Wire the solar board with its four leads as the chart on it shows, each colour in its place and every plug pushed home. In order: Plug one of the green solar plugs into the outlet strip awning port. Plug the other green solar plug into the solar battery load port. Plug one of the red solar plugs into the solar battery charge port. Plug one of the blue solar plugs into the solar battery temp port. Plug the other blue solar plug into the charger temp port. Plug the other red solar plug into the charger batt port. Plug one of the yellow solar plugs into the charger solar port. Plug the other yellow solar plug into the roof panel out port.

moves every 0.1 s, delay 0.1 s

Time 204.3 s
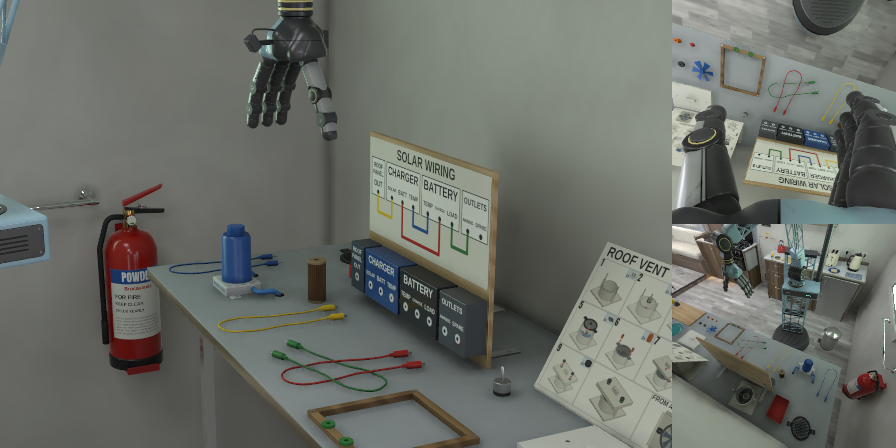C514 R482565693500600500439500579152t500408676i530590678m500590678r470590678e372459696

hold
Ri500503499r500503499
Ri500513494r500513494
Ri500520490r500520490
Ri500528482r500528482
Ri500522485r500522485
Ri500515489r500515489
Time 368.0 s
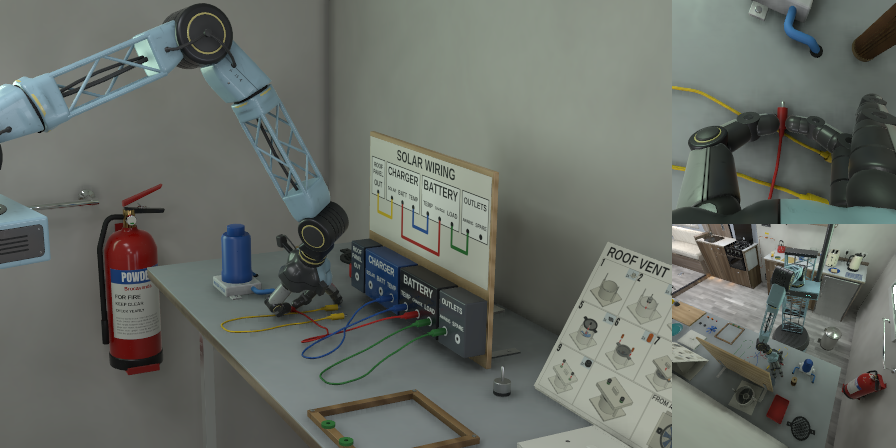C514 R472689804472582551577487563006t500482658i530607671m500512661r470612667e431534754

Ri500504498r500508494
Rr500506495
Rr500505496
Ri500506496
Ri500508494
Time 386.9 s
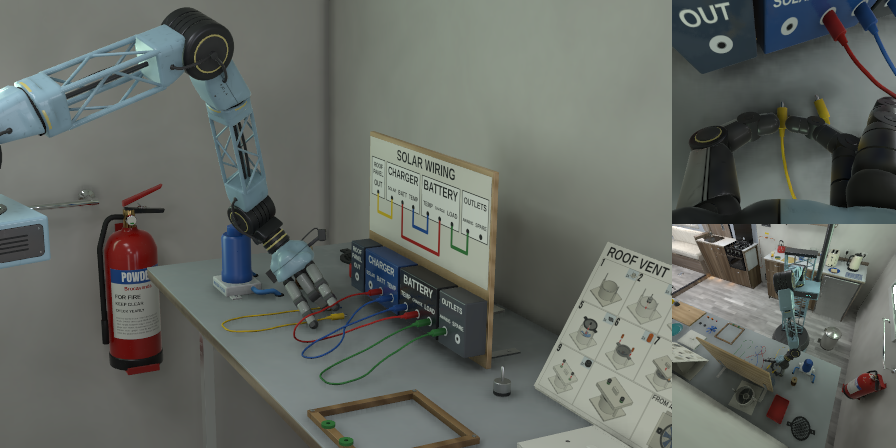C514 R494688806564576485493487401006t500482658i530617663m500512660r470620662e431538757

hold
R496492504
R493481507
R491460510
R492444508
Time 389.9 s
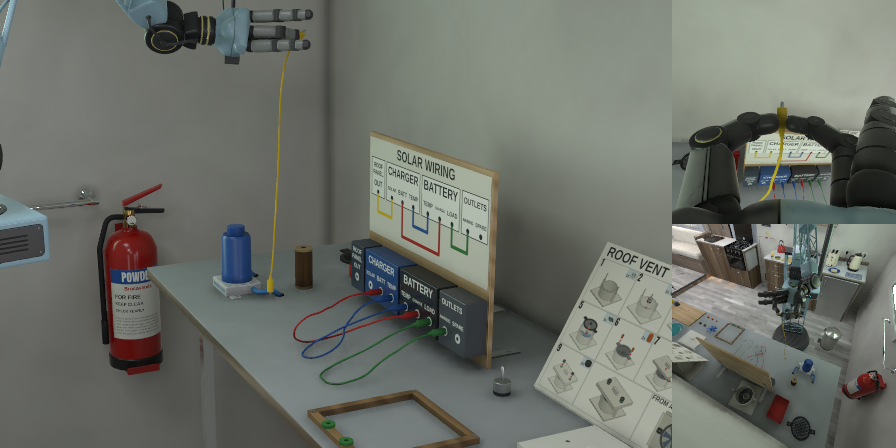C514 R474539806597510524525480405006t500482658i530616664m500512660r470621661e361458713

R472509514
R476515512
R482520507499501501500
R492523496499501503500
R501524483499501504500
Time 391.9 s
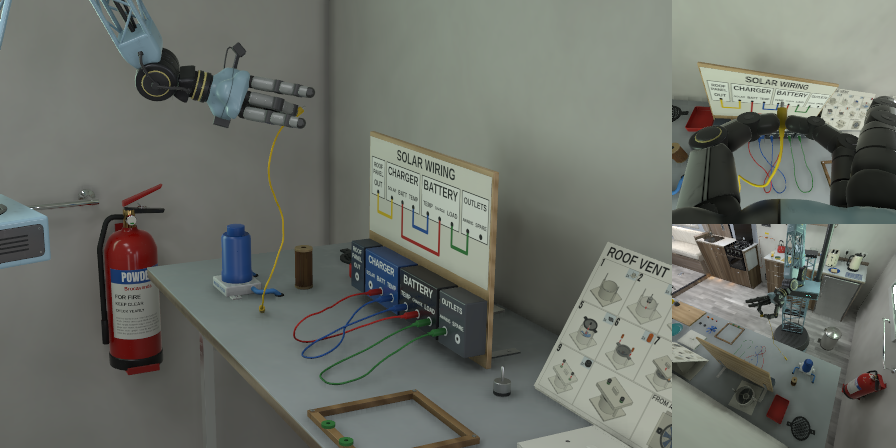C514 R477572763594530519525480405006t500482658i530616664m500512660r470621661e363457705

hold
hold
hold
hold
hold
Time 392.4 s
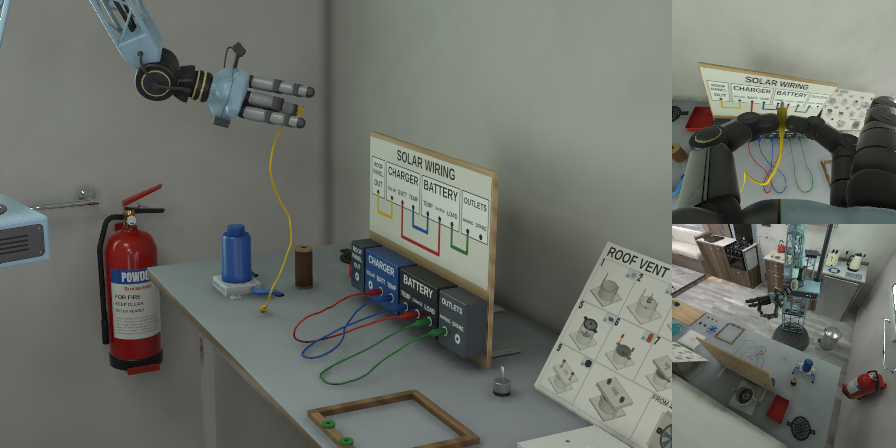C514 R477572763594530518525480405006t500482658i530616664m500512660r470621661e363457705

hold
hold
hold
hold
hold
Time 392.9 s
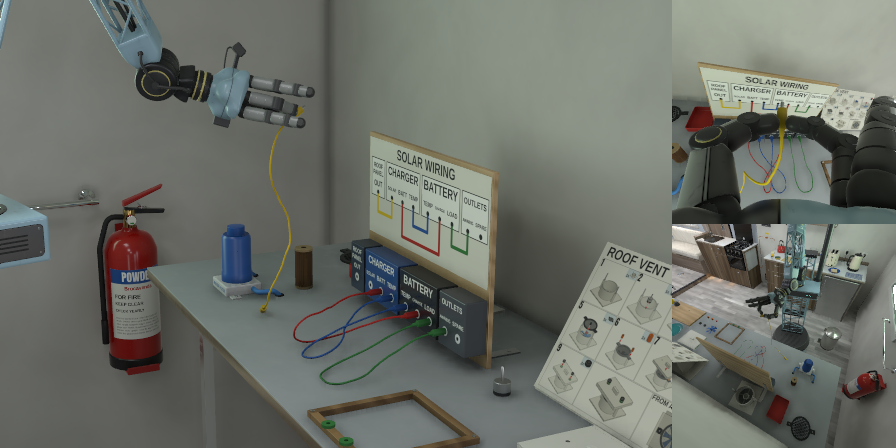C514 R477572763594530518525480405006t500482658i530616664m500512660r470621661e363457705

hold
hold
hold
hold
R500508501499499500500
R501518501498499500500
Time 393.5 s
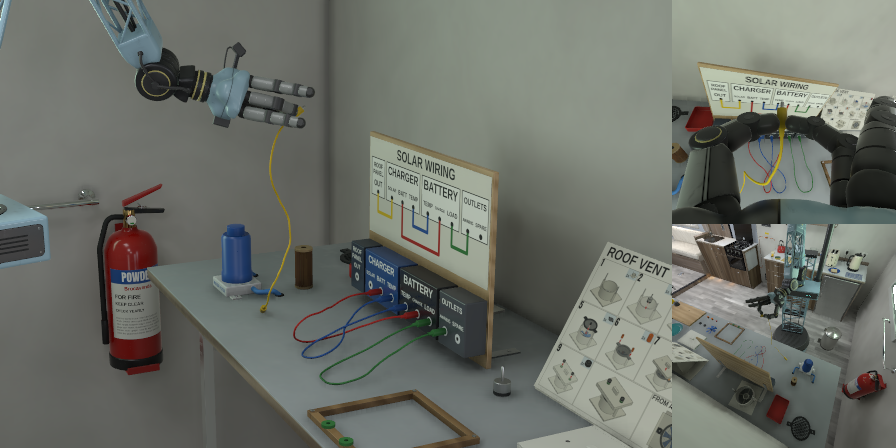C514 R477572763594530518525480405006t500482658i530616664m500512660r470621661e364458705

R502530502496498500500
R503538503495498500500
R502547503495498500500e548521520
R503554503494497500500
R504558505493497500500
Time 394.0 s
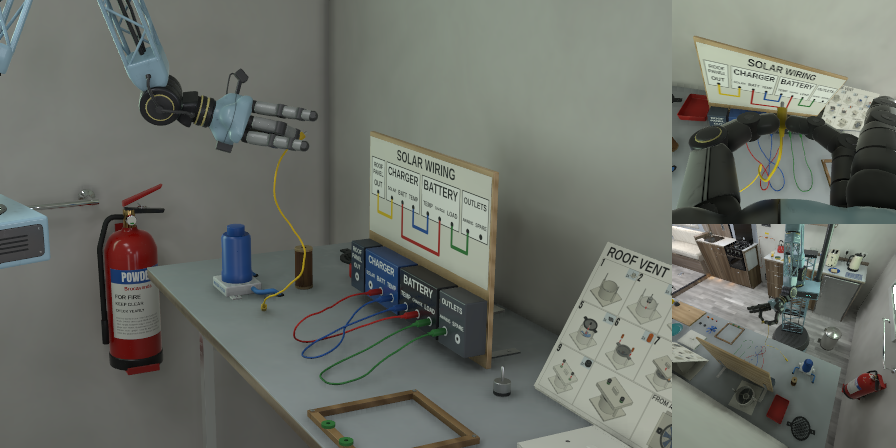C514 R478591765593531519528472408006t500482658i530616664m500512660r470621661e384466714

R505558507493497500500
R506556512493498501500
R508555516492498502500
R510553520491499504500
R512552523490500505500
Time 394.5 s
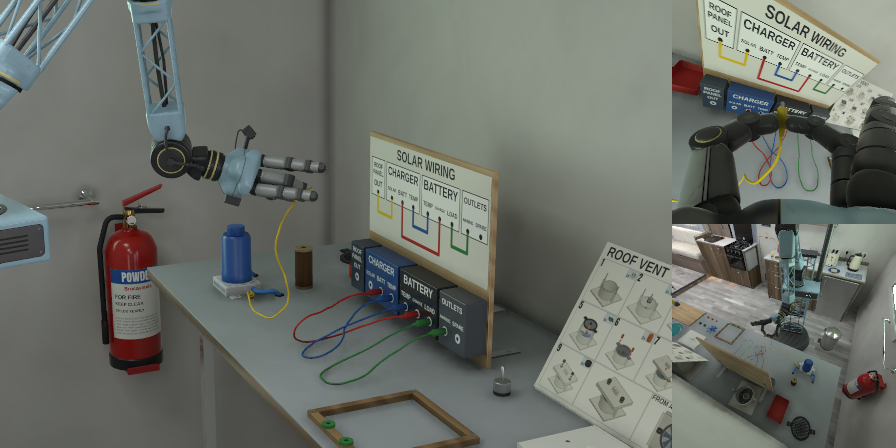C514 R482620770592535519533461414006t500482658i530616664m500512660r470621661e407486731

R513550525490501505500
R513550526490501505500
R514549526490502505500
R515548527490503506500
R517547528490504507500
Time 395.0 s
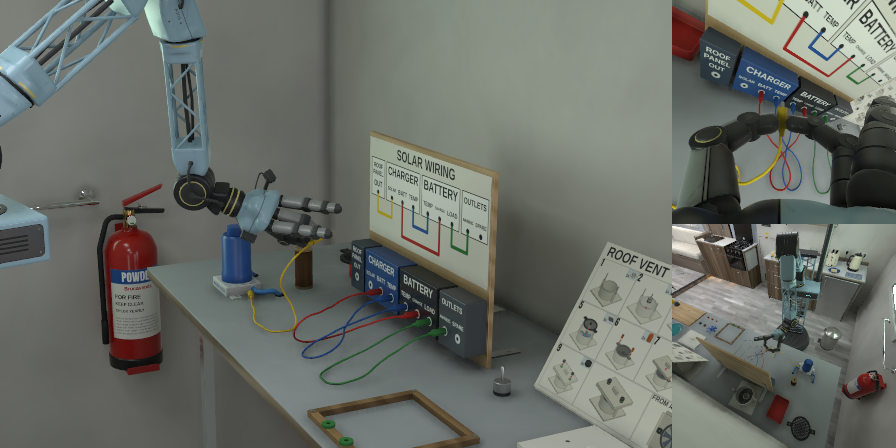C514 R488646783589545509534448422006t500482658i530616664m500512660r470621661e417506749

R520545528490506508500
R521541527491507509500
R521536525492507509500
R519527519494506508500
R516520514496504506500
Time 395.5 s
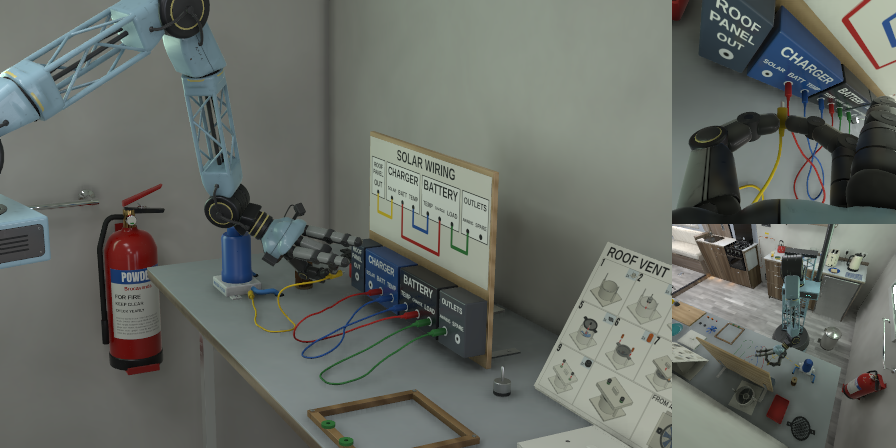C514 R499669796582557491534440427006t500482658i530616664m500512660r470621661e420524762

R512512508498503504500
R508508504499502503500
R506503503
R504502502
R502501501500500500500
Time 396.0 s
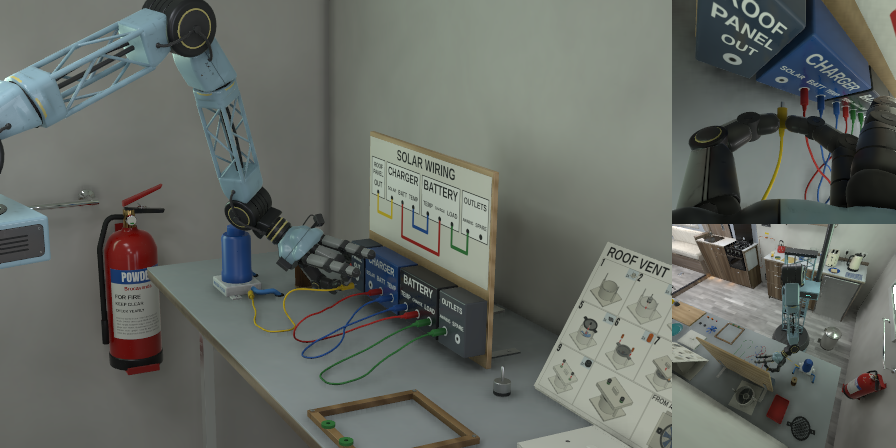C514 R503674800578561486534440428006t500482658i530616664m500512660r470621661e422529763

hold
hold
R500500499
hold
hold
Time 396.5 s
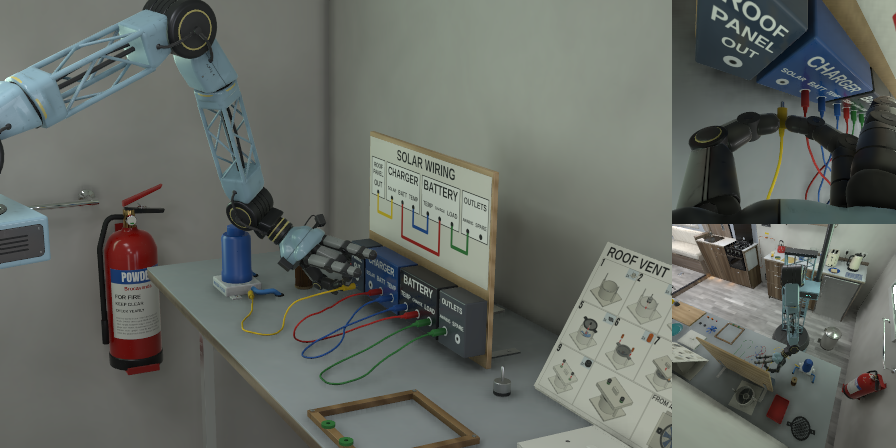C514 R504674800578561486534440428006t500482658i530616664m500512660r470621661e422529763

hold
hold
R497492499
R493482497501499500500
R486465495504498498500
R481451492506496496500
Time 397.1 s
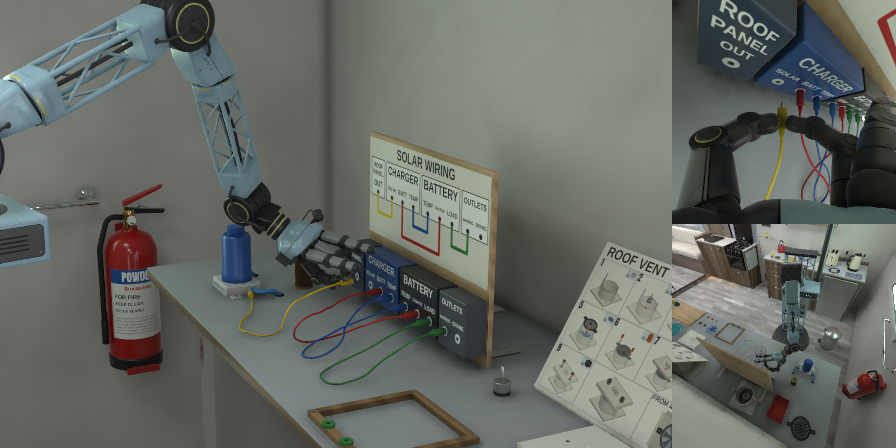C514 R501667799579561488534441427006t500482658i530616664m500512660r470621661e420522761

R475441494509493495500e480445473
R472437497511491494500e478444468
R469436502513487493500e477446465
R467435507513483492500e476449461
R465437510514480493500
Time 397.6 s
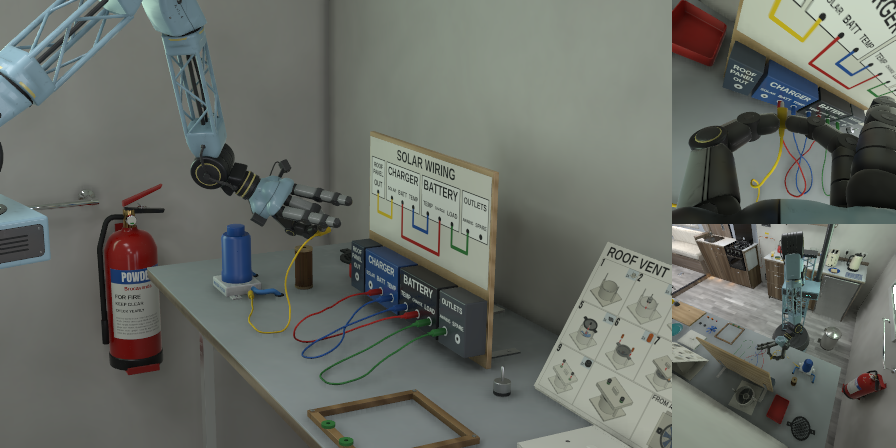C514 R486635799584551516543452424006t500482658i530616664m500512660r470621661e408494744

R468440510514478494500
R471444510514477494500
R471447511514476495500
R472448511514476496500
R472448510514477497500
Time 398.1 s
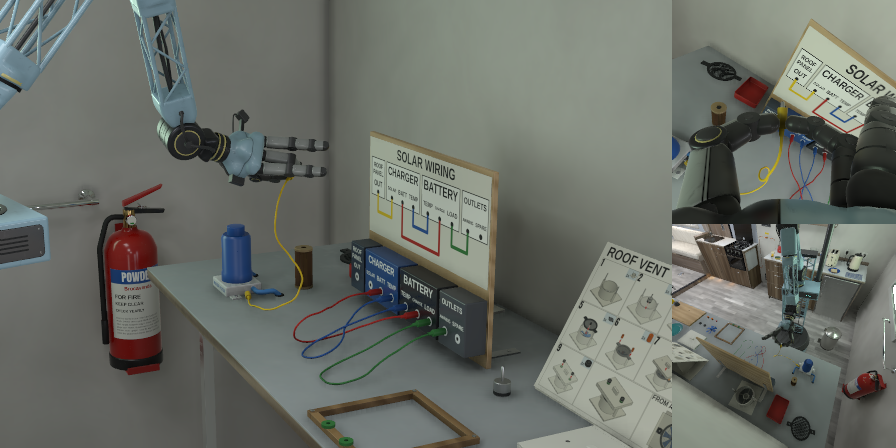C514 R470606805574535557567464435006t500482658i530616664m500512660r470621661e399476721

R473448510514477498500
R473447511514477499500
R473446511514477499500
R473443513513476500500
R474440516511475501500
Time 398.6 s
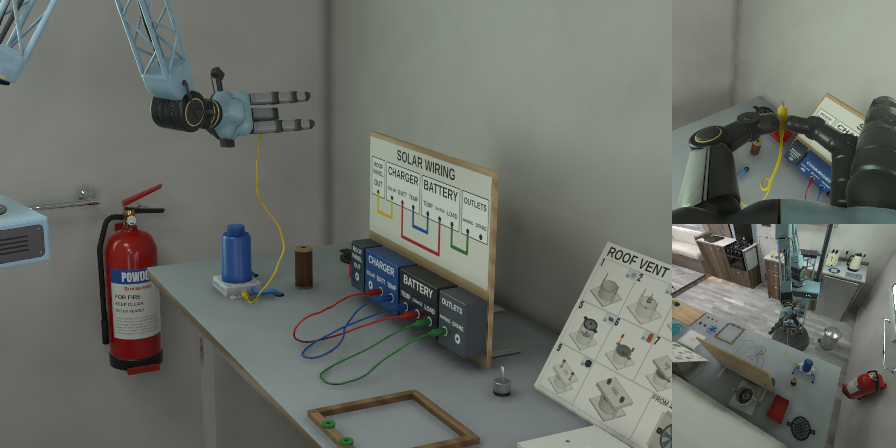C514 R455578811546518587588476459006t500482658i530616664m500512660r470621661e389466702

R477435517509476501500
R481431518506478501500
R487434518503481500500
R492445514501486500500
R497462508501492500500
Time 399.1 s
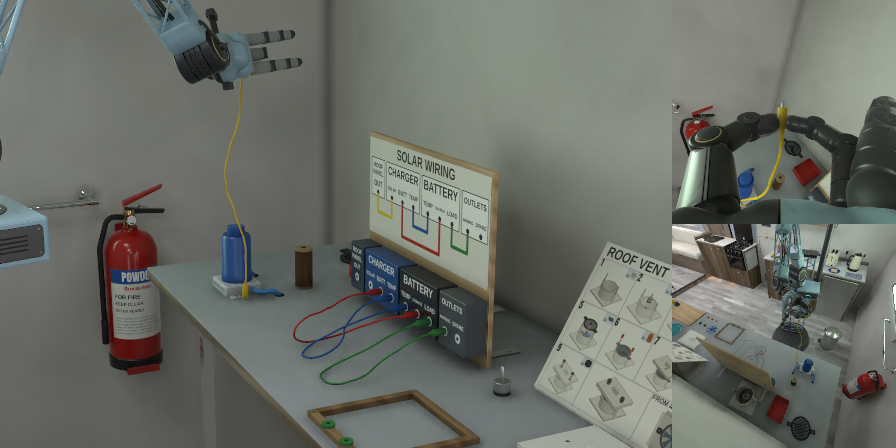C514 R445546820514511598597480488006t500482658i530616664m500512660r470621661e373459695

R500479504
R501493501
R501503500
R503510494500499500500
R506516485499498500500
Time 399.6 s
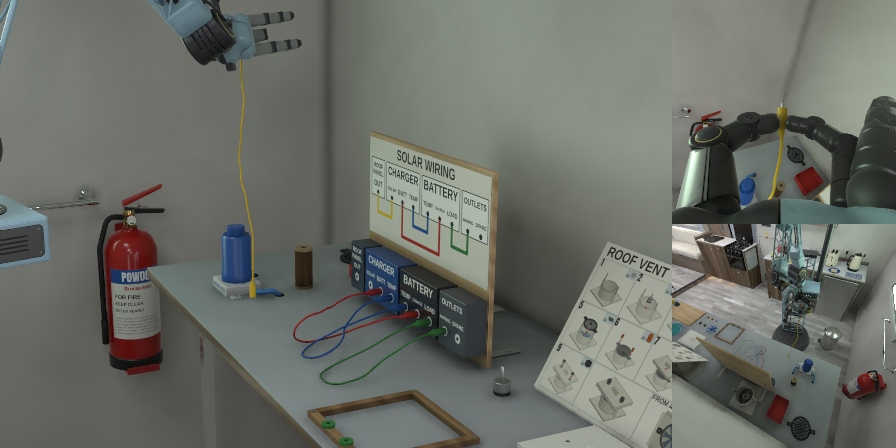C514 R445543820511511599598480491006t500482658i530616664m500512660r470621661e372459694

R511521472497498500500
R516523458496498500500
R520523447495497500500
R521523442494497500500
R523523440494497501500
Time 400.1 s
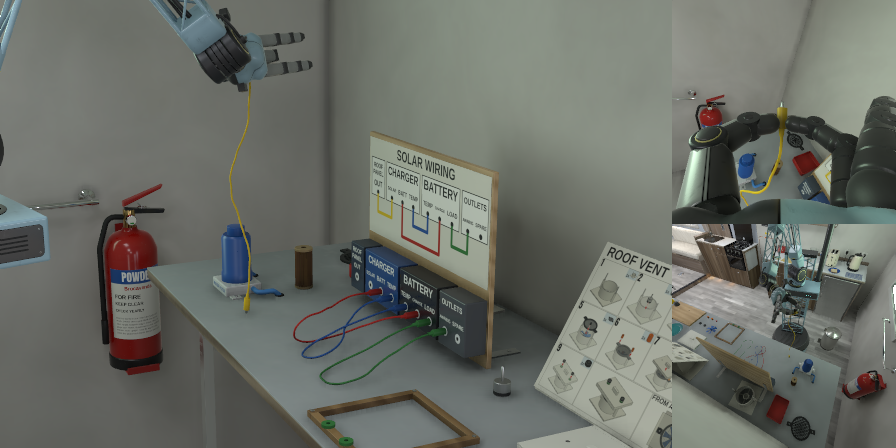C514 R454554798507518598598479496006t500482658i530616664m500512660r470621661e377461689

R523523440494496501500
R523523440493496500500
R523524439493496500500
R522523441494497500500e519509480
R521522445494497500500e519509480
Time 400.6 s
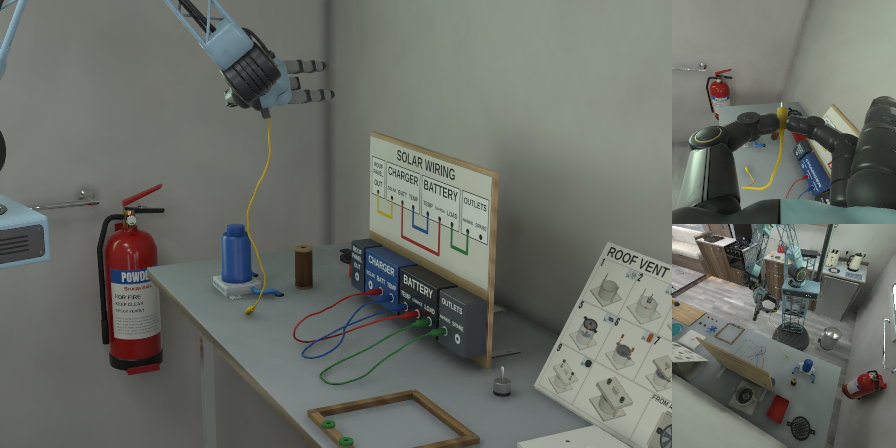C514 R465567768502528596598479504006t500482658i530616664m500512660r470621661e386464680

R518518454495497500500e515508484
R512512469496498500500e510506490
R506507483497499500500
R503503493
hold
